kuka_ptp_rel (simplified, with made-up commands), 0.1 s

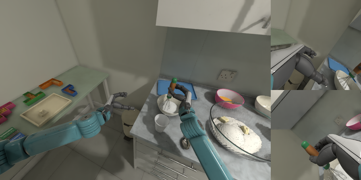R joints 18 12 -28 103 -34 -29 136, 586 -86 193, 69 72 -1, 72 -69 3, 22, tips 17 33 123, 21 70 126, 6 70 126. L joints 24 49 -51 126 -16 -48 144, 488 131 151, 54 -77 -35, -82 -57 0, 90, tips 15 6 125, 21 -100 126, 4 -99 126. Torso joints 403. Base. Head 12 41. Camera 122 18 558, 74 15 -66, 20 -98 0

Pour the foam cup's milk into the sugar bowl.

R: PTP_REL {A1 -0.33, A2 1.99, A3 0.48, A4 0.68, A5 1.36, A6 0.49, A7 0.35}
R: GRIP(7.7)
L: PTP_REL {A1 -0.11, A2 0.01, A3 0.02, A4 -0.09, A5 -0.12, A6 0.13, A7 0.09}
L: GRIP(90.2)
